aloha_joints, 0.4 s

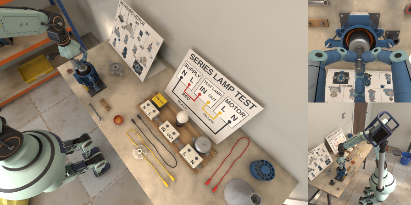R joints -26 8 108 -7 54 -29, 384 184 196, 3 -1 -100, 51 86 0, 9, tips 0 -13 132, 10 6 132, -11 7 133. Torso joints 244. Base. Camera 328 -475 865, 28 33 -90, 76 -65 0
[-0.462, 0.148, 1.887, -0.119, 0.943, -0.510, 0.06, 0.000, -0.013, 0.132, 0.010, 0.006, 0.132, -0.011, 0.007, 0.133, 0.244, 0.000, 0.000, 0.000]

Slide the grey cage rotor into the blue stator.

[-0.460, 0.158, 1.900, -0.121, 0.921, -0.508, 0.10, 0.000, 0.008, 0.113, -0.016, -0.008, 0.102, 0.017, -0.010, 0.102, 0.244, 0.000, 0.000, 0.000]
